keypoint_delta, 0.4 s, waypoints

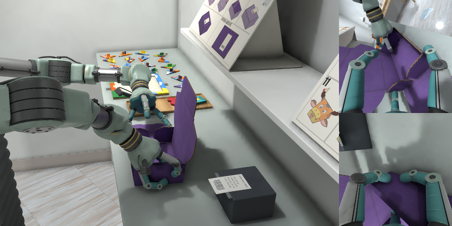R 7 605 822, 64 77 7, -72 56 42, 23, tips 0 -19 133, 17 9 133, -17 9 132. L -68 543 1011, 18 35 -92, -88 47 1, 132, tips 0 76 150, 45 -25 152, -81 -49 137. Base. Camera 1386, 0 44 90, 100 -1 0

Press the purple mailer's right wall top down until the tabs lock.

R500500500496503503503498499t500501500i499501500m501500500 L500500500492505499509496499t500505497i524486495m509507509
